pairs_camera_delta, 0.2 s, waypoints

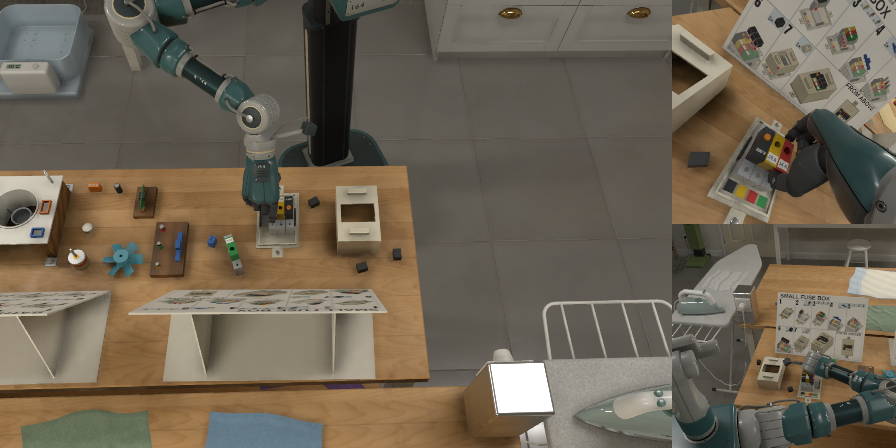R -140 -34 1295, -2 50 87, 4 87 -50, 26, tips 14 17 124, 14 72 125, 6 45 63, -10 42 56, -22 42 51. Base. Camera 1172, 2 -49 -87

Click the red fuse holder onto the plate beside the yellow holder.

rotation rx=+0.7 ry=-0.1 rz=+0.3 grip=-15 thumb thumb_x=+2 thumb_y=+15 thumb_z=-2 index index_x=+3 index_y=-14 index_z=-3 middle middle_x=+0 middle_y=+0 middle_z=+0 ring ring_x=+0 ring_y=+0 ring_z=+0 little little_x=+1 little_y=-1 little_z=+0 | base forward=+0 left=+0 turn_left=+0.0
